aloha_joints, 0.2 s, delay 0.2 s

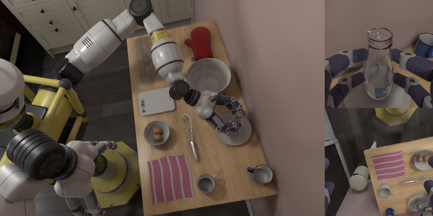R joints 145 28 -99 99 -40 99 149, 468 -130 1255, 0 0 -100, -21 98 0, 202, tips 29 -117 235, 29 116 235, -29 116 235, -29 -116 235. L joints 110 51 -121 113 -154 47 2, 920 330 910, 88 -12 -45, -12 -99 2, 41, tips 30 33 233, 29 -33 233, -29 -43 235, -29 43 235. Torso joints 492. Camera 814 -168 2014, -23 40 -89, 96 25 -14
[1.924, 0.884, -2.108, 1.975, -2.693, 0.823, 0.036, 0.20, 0.030, 0.033, 0.233, 0.029, -0.033, 0.233, -0.029, -0.043, 0.235, -0.029, 0.043, 0.235, 2.528, 0.482, -1.733, 1.726, -0.700, 1.731, 2.605, 1.00, 0.029, -0.117, 0.235, 0.029, 0.116, 0.235, -0.029, 0.116, 0.235, -0.029, -0.116, 0.235, 0.492]

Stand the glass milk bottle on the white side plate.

[1.921, 0.880, -2.110, 1.974, -2.696, 0.828, 0.033, 0.13, 0.030, 0.015, 0.228, 0.029, -0.004, 0.223, -0.029, -0.004, 0.222, -0.029, 0.005, 0.222, 2.528, 0.482, -1.733, 1.727, -0.700, 1.731, 2.605, 1.00, 0.029, -0.117, 0.235, 0.029, 0.116, 0.235, -0.029, 0.116, 0.235, -0.029, -0.116, 0.235, 0.492]
